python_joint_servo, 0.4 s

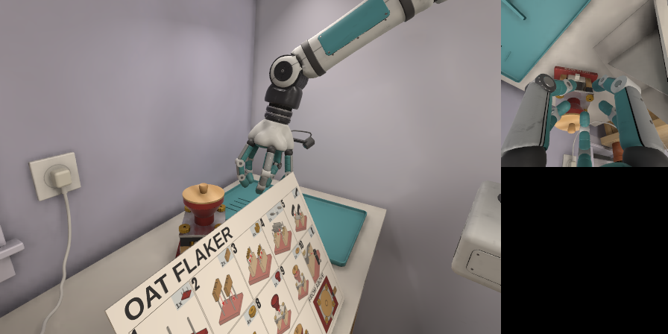R joints -23 21 105 15 46 -83, 549 262 992, 7 23 -97, -12 97 22, 51, tips 0 -34 146, 32 -10 147, 20 27 147, -20 27 147, -32 -10 147. Torso joints 661. Base. Camera 166 722 1259, 62 -70 -36, -73 -68 4
arm.servo_j([-0.404, 0.364, 1.838, 0.267, 0.797, -1.454])
arm.gripper.move(0.051)
arm.move_thumb(0.000, -0.034, 0.146)
arm.move_index(0.032, -0.010, 0.147)
arm.move_middle(0.020, 0.027, 0.147)
arm.move_ring(-0.020, 0.027, 0.147)
arm.move_little(-0.032, -0.010, 0.147)
torso.move(0.661)
base.move(0.000, 0.000, 0.000)

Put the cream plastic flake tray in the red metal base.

arm.servo_j([-0.453, 0.327, 1.710, 0.106, 1.029, -1.293])
arm.gripper.move(0.074)
arm.move_thumb(0.000, -0.045, 0.146)
arm.move_index(0.043, -0.014, 0.147)
arm.move_middle(0.026, 0.036, 0.147)
arm.move_ring(-0.026, 0.036, 0.147)
arm.move_little(-0.043, -0.014, 0.147)
